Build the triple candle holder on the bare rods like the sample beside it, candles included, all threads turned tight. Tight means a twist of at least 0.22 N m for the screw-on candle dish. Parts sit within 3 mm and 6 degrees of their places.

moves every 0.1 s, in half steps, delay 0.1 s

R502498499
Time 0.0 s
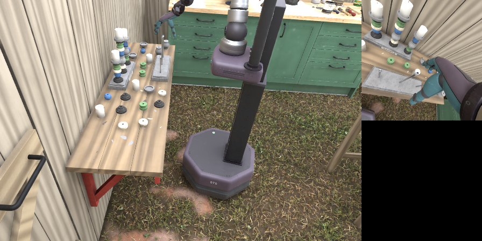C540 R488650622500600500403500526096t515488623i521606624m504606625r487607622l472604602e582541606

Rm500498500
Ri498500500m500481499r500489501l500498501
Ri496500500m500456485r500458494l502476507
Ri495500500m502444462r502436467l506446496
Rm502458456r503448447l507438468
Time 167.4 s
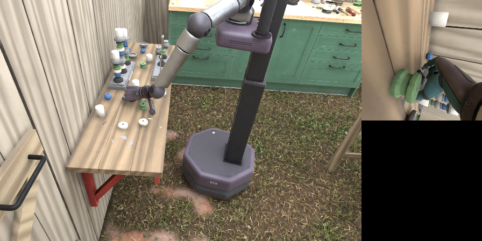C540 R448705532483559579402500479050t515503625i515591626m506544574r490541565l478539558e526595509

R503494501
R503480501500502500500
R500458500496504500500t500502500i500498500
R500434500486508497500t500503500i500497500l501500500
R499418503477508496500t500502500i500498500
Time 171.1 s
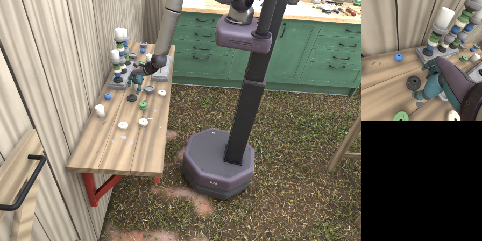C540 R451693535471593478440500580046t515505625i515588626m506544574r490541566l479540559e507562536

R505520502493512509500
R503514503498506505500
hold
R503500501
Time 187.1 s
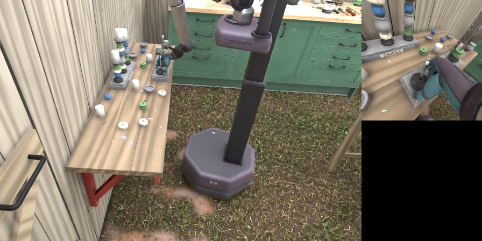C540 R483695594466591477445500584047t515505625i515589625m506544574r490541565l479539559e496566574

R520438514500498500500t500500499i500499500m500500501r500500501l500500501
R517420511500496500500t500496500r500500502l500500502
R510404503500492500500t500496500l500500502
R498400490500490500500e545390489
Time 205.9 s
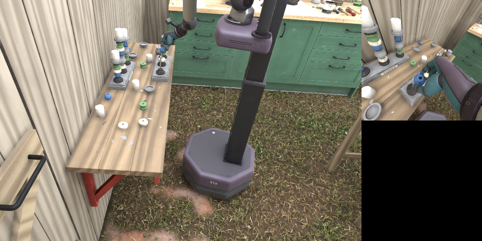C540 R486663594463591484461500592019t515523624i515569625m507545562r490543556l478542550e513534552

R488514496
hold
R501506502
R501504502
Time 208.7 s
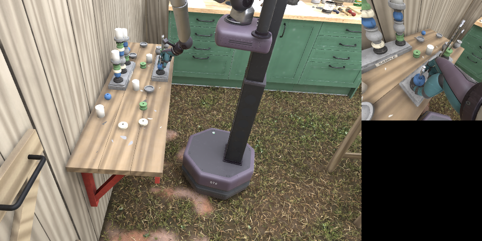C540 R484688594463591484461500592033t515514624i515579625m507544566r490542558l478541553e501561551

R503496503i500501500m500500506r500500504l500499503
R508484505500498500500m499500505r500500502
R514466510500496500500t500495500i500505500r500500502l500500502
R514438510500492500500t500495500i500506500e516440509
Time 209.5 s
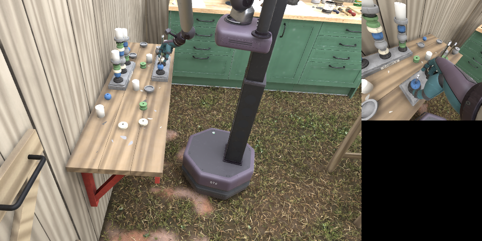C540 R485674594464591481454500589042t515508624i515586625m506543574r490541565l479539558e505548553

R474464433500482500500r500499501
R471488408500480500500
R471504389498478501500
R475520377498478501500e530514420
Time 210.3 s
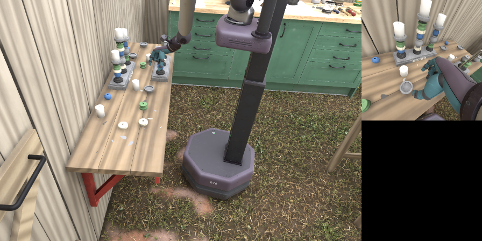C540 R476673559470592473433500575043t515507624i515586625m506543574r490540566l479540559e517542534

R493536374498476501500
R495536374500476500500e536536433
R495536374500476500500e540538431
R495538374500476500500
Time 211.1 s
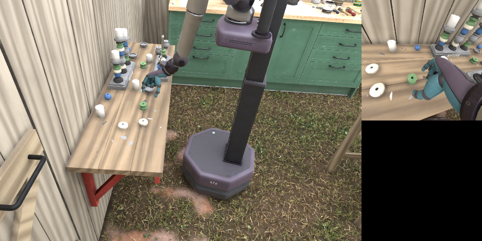C540 R473687515478591465415500553043t515507624i515586625m506543574r490540566l479540559e528555512

R489532376500478500500e540548455
R490528384500480500500e543548456
R492526400500482500500e537548462
R494524427498486501500
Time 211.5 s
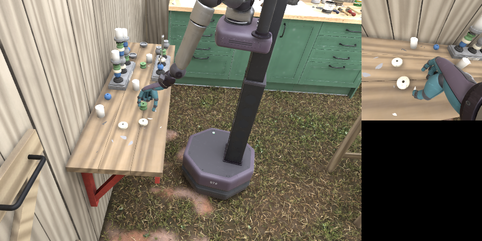C540 R471694492484592463409501540043t515507624i515586625m506543574r490540566l479540559e536565503

R496524456
R499518481
R502510493500498500500
hold
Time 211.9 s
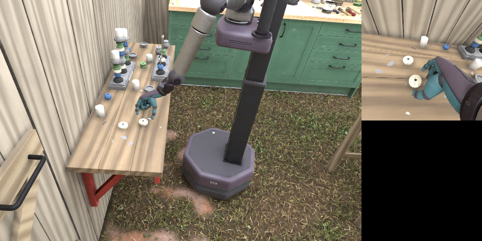C540 R471697486485591462407501537043t515507624i515586625m506543574r490540566l479540559e537569501

hold
hold
R500506500
R497514497
R495528493
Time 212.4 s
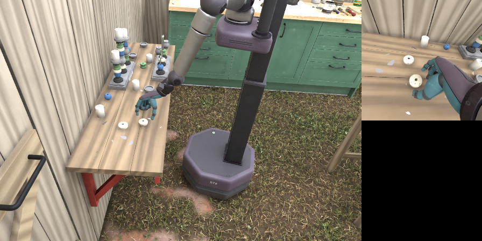C540 R470698485486591462407501537043t515507624i515586625m506543574r490540566l479540559e537570501

R494534489t500505500i500495500
R496534491
R497526493i500495500
R499514498t500504500i500495500
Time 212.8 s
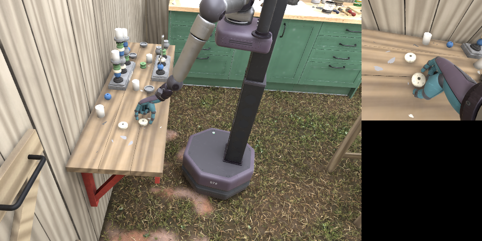C540 R469704483486591462407501537036t515511624i515581625m506543574r490540566l479540559e537577500

R502506499i500495500
Rt500503500i500495500
Rt500504500i500495500
Rt500504500i500495500
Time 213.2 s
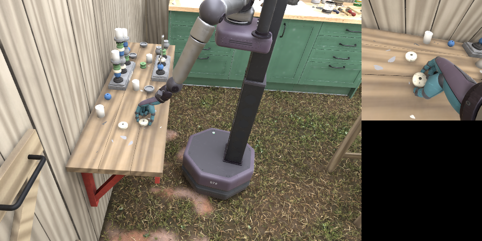C540 R469705483486591462407501537030t515515624i515576625m506543574r490540566l479540559e537578500

Rt500504500i500495500
Rt500501500i500498500
R501496504t501507499i501493499m500500498r500500498l500500499
R504484509t501513498i501488497m500500497r500500497l500500497
R505470519500502500500t501514498i501486497m500500497
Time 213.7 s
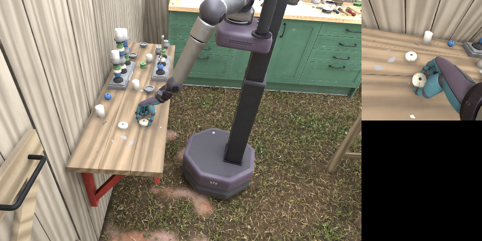C540 R469705483486591462407501537027t515517624i515574626m506543573r490540565l479540559e537578500

R510454543501504502500t501515498i501485497m500500497r500500497
R515448573500506500500m500500497r500500497l501501498
R521446599500508500500m500500497l501501498
R523448616500508500500m500500497r500500497l501501498e458432546
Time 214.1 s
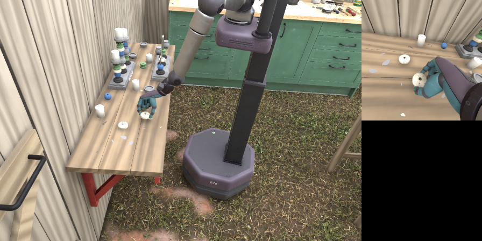C540 R471698491484591463408500539026t515518624i515573625m506543569r490540562l479540555e535570503

R525448621500510500500m500500497l500500498e461438549
R526448623500510500500m500500497r500500497l500500498e464440550
R526446623500510500500e463444555
R524446626500510500500m500501497r500501498l500501498e463446559
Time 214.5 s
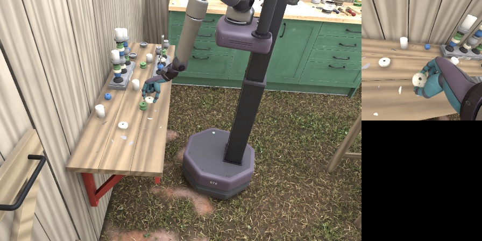C540 R474689512482591464410500544026t515518624i515573625m506543566r491540559l479541553e528559511

R524450626500512500500e463452561
R525452627500512500500e465456565
R525454627500512500500t500515497m500501499r499501499e465460567
R525454627498510501500e465462571
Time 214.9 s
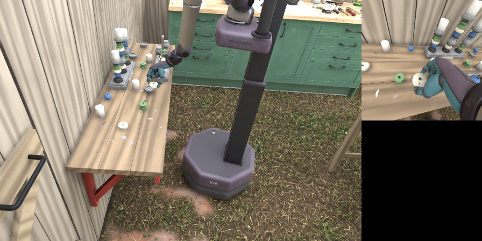C540 R478679536479591465414500551026t515518624i515573625m506545563r490541557l479541551e520548525

R524454626498510501500
R525454627500510500500r500502499
R524452626500512500500
R524450626500512500500
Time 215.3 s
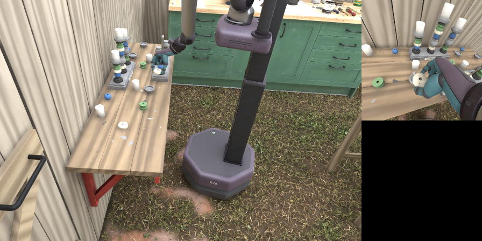C540 R482671558477591466417500556026t514518624i515573625m506545563r490543556l478542551e514542539

R526450625500512500500e484462587
R525452627500510500500e487466589
R525462627500510500500
R525472627500510500500
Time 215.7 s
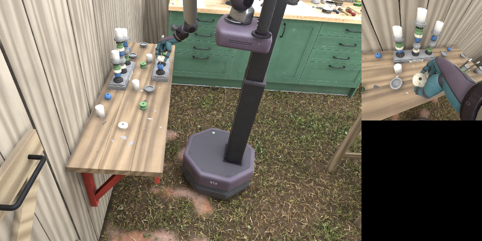C540 R486663580475591468421500562026t514518624i515573625m506545563r490543556l479542551e511536554

R522488614500510500500
R518500598500510500500
R510508567
R504510539e486518525
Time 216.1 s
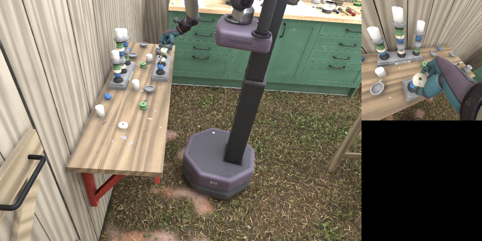C540 R489663597473591469425500566026t514518624i515573625m506545563r490543556l479542551e508536569

R501508519
hold
R503500501
hold
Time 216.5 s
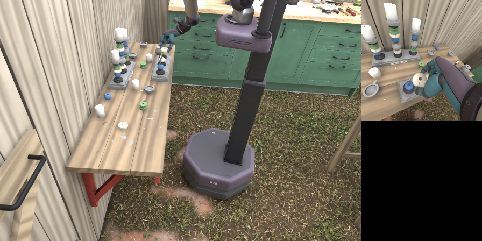C540 R489664600473591469425500566026t514518624i515573625m506545563r490543556l479542551e507538570

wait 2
R491500488
R481500477
R473504469
R474506471
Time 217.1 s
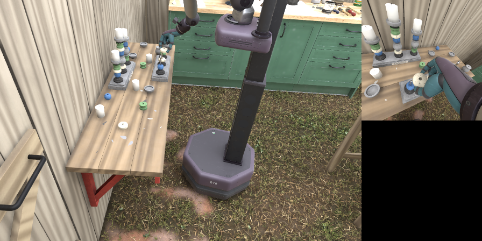C540 R486664597473591469425500566026t514518624i515573625m506545563r490543556l479542551e507537567

R481510479
R491512488
R499510496
R500508500
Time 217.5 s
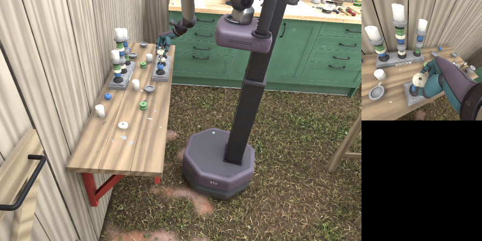C540 R483666594473591469425500566026t514518624i515573625m506545563r490543556l479542551e507539564

R501510502
R503516501
R503528501
R503540501e477546496
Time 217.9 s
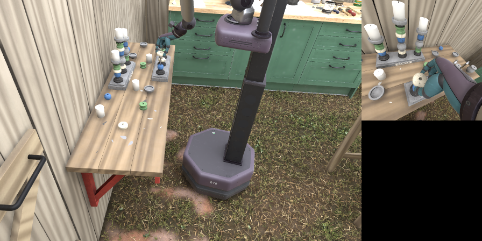C540 R483668594473591469425500566026t514518624i515573625m506545563r490543556l479542551e506540564

R503554501e471562496
R503562501e470572499
R503556501e474564499
R503544501t501511498i501489498
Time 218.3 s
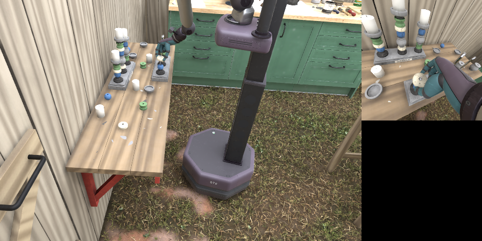C540 R483677593473591469425500566026t514518624i515573625m506545563r490543556l479542551e500553564

R503526501t500504500i500496500
Rt500499500i500501500
Rt500497500i500503500
Rt500495500i500505500
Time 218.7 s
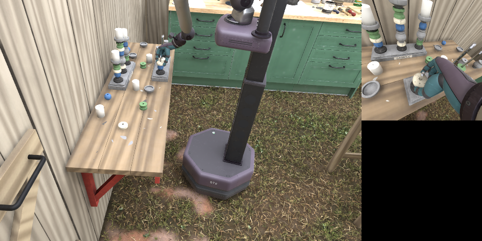C540 R483682593473591469425500566028t514516624i514575626m506545563r490543556l479542551e499557564

Rt501490500i501512500m500499505r500498504l500499502
Rt501493500i501509500m500498507r500499504l500498505
Rt501496500m500498507r500498507l500499504
R503496503m500500506l500499502
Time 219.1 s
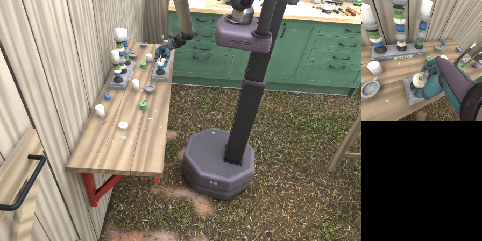C540 R483682593473591469425500566041t515509624i515584626m506544567r490541559l478540553e499557564

R507484508500502500500m500500505r500500503l500500502
R512468510500506500500t500502500r500500504l501499504
R508446505500512500500t500506500i500495500m500500501r500500502
R499436496500518500500t500503500i500497500m500500501r500499502
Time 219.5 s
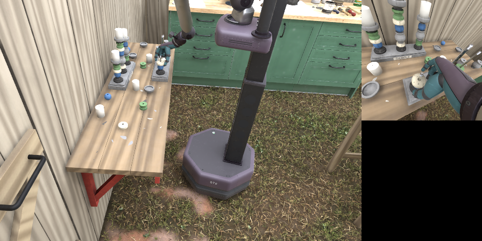C540 R484679594473591470426500568040t515509624i515585625m506543574r490541565l479539558e500552564

R479440489500522500500t500505500i500495500m500501500
R463458486500524500500t500499500i500501500m500500501e537446456
R441486490500526500500t500499500i500501500e522478455
R423512501500528500500e506508459
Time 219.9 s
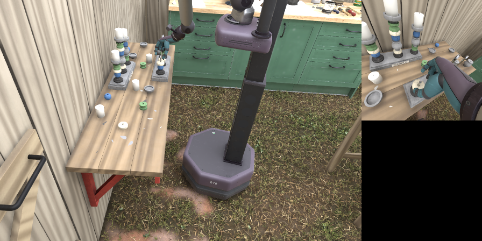C540 R481670593470591473434500575034t515513624i515581626m506544574r490540566l479539559e506542560

R413536520500530500500e487538473
R413554542500534500500e476562481
R420562565500538500500e469578491
R426566580500540500500
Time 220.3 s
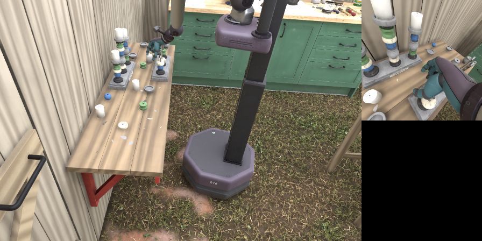C540 R465676597465591480451500587037t515511624i515582625m506543575r490540566l479539559e503550555

R439564587500540500500
R455560590500538500500
R478550590501534502500
R495542588501530502500
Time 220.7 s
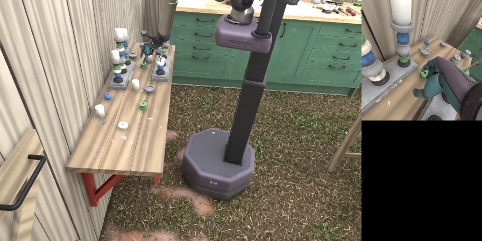C540 R455686610462592487470501595037t515511624i515582625m506543575r490540566l479539559e499561556

R506536571501522502500
R508532548502514499500
R507522523
hold
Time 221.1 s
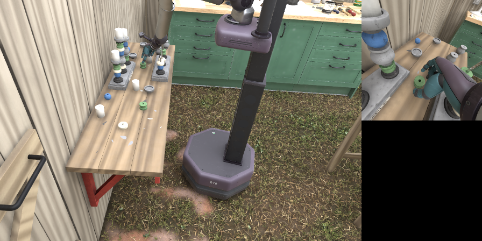C540 R454694623460591493484501599037t515511624i515582625m506543575r490540566l479539559e496571559

hold
R503500501
hold
hold
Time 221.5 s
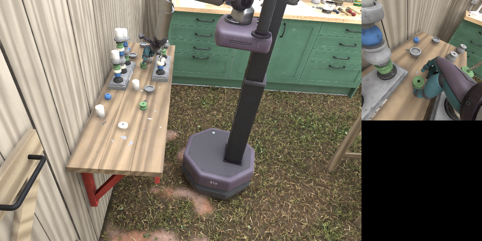C540 R454695624460592494485500599037t515511624i515582625m506543575r490540566l479539559e496573559

hold
R503516503
R503532503t500505500i500495500
R503546503
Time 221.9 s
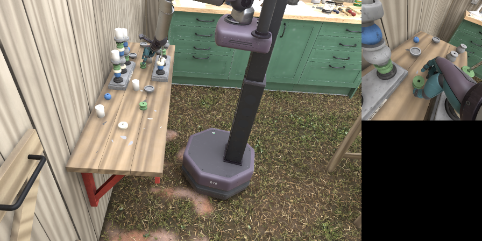C540 R454698624460592494485500599036t515512624i515582626m506543575r490540566l479539559e496575559

R503542501t500505500i500495500
R503530501t500504500i500495500
R503514501t500504500i500495500
Ri500495500
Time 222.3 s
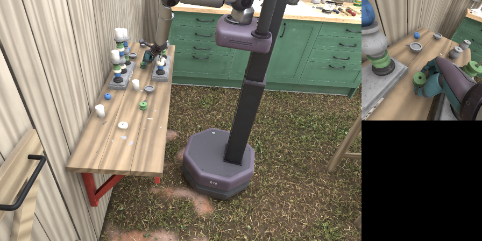C540 R454703624460592494485500599027t515517624i515576626m506543575r490540566l479539559e496580560

Rt500504500i500495500
Rt500504500i500495500
R502496499t500504500i500494500
R502482495t500504499i500495499m500500499
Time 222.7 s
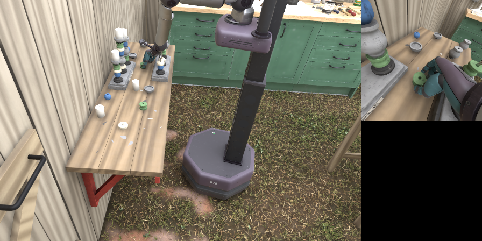C540 R454704624460592494485500599023t515520625i515572626m506543575r490540566l479539559e495581560

R501466487498502501500t500510498i501490497m500500497r500500497l500500498
R501444463498504501500t501515497i502486496e515458445
R502430439500506500500m500500497r500500497l501500497e528454410
R512418418t501515497i501486497m500500497r500500497l501501497e542444386
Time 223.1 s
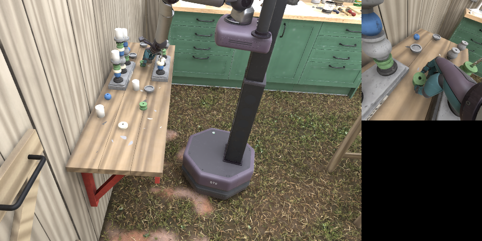C540 R454696619460591494487501599021t515521624i516570625m506543572r490540563l479539557e498574552

R523414410i501486497m500500497r500500497
R541414416500500500500m500500497r500500497l500500498
R558412429500496500500m500500497r500500497l500500498
R574410448500490500500
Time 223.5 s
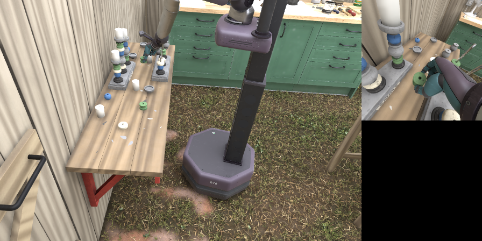C540 R460681604460591495487500599021t515521624i515570625m506543568r490540560l479539554e507562536

R583408466500484500500m500500497r500501497l500501498
R583410483498482501500
R581414495498482501500m500500497l500501498
R578434496498484501500
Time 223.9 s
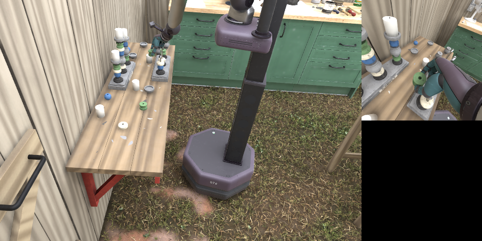C540 R474665599460591491478500598021t515521624i515570625m506543565r491541557l479541552e513541540

R576456492500486500500m500501498r499501499l500501499
R577482488500488500500e513474512
R573498483500490500500
R556508485500492500500m500501500r500502499
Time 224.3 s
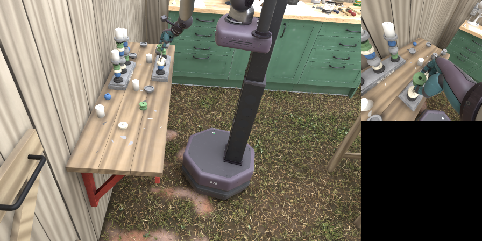C540 R485660598461591488471500596021t515521624i515570625m506544563r490541556l478541551e516534544

R536512488
hold
hold
hold
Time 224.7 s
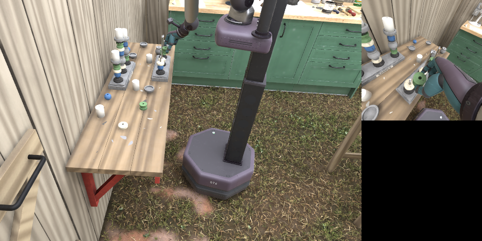C540 R491662596462591487469500595022t515521624i515570625m506545563r490543556l478542551e516536543

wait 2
R490500497
R476500494
R467504491
R467508491
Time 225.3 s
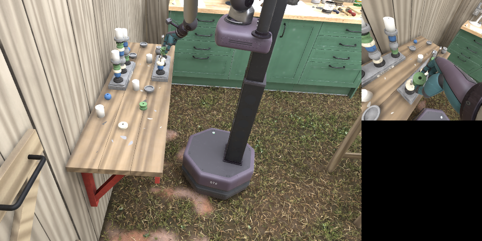C540 R487662595462591487469500595022t515521624i515570625m506545563r490543556l478542551e516536542

R478512493
R488514496
R496512500
R500508500
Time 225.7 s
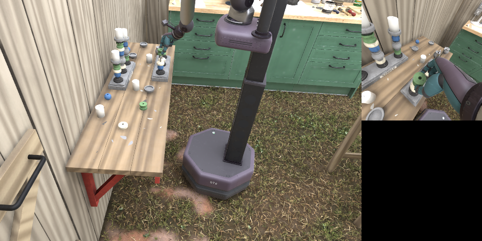C540 R484665593462592487469500595022t515521624i515570625m506545563r490543556l478542551e515538541

R503510501
R503514501
R503524503
R503530501
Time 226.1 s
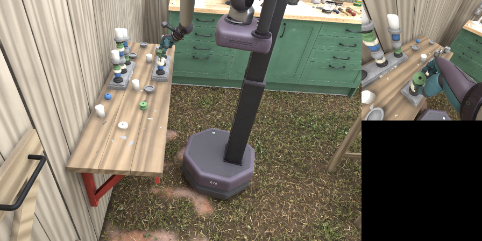C540 R484666594461591487469500595021t515521624i515570625m506545563r490543556l478542551e514540541

R503536501
R503536501
R503532501
R503526501t500511498i502489498
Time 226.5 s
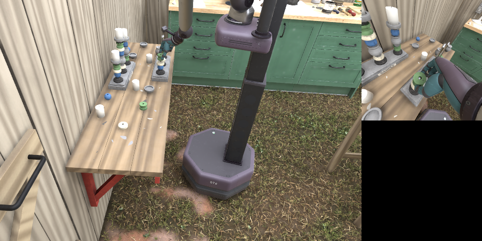C540 R484673594462592487469500595021t515521624i515570625m506545563r490543556l478542551e511545541

R503516501t500504499i501496499
R503508501t500499500i500501500
Rt500497500i499503500
R503500501t500495500i499505500
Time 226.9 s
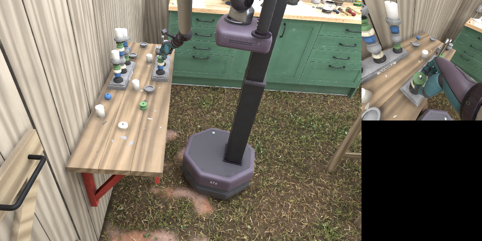C540 R484676593462591487469500595024t515520624i515572625m506545563r490543556l478542551e509549541

Rt500490500i500511500m500499505r500498504l500500503
Rt500493500i500508500m500499506l500499503
Rt500496500m500500506r500498507l501498506
R505498502m500500506l500499504
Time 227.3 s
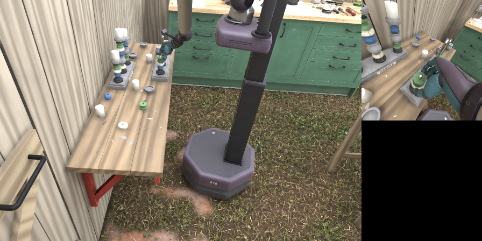C540 R484676593462591487469500595036t515512624i515582626m506544568r490541560l478540554e509549541

R516492509m500499505r500500504l500500503e501496502
R531486518i500501500m500499504r500500502l500500502e498492511
R548486537500502500500r500500502e488498530
R560494556498504501500m500500501r500500502e474510550
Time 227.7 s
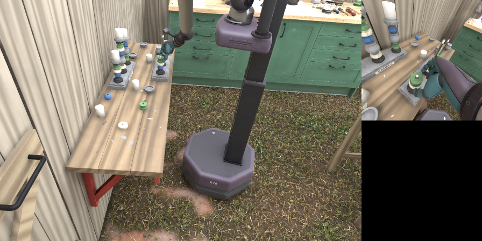C540 R488674596462591488469500595036t515512624i515582626m506543574r490541564l478540558e508549543

R560502578498506501500l500500501e463522572
R549508595500506500500
R531508610500508500500
R517506624500508500500l501499501
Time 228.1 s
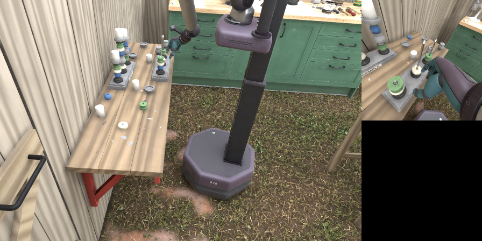C540 R496675608461591488472500596036t515512624i515582625m506543574r490541566l478540559e503552552

R506504633500508500500e480512621
R503502636500506500500e488512616
R498502636500506500500
R496504634500506500500
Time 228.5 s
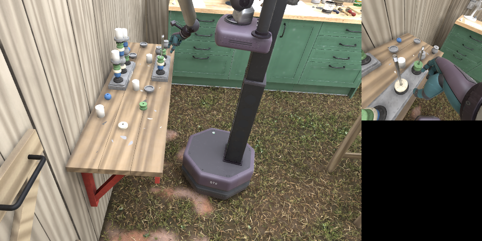C540 R496676634461591490476501597036t515512624i515582625m506543574r490541566l479539560e499555578

R484508632500506500500
R474512630500506500500e510514593
R459516623500506500500
R447522614502508499500
